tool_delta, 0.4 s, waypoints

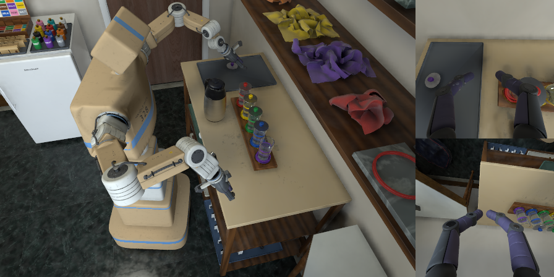R 100 932 525, 42 90 13, -30 0 95, 5, tips 0 -11 146, 0 10 147. L 216 993 1364, 67 71 21, 29 0 -96, 40, tips 0 29 146, 0 -28 147. Base. Camera 1205, 1 77 64, 100 -2 0

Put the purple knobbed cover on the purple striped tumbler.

R500500500500500500499i500500500 L493356542508507493501t500500500i500500500 B500500500
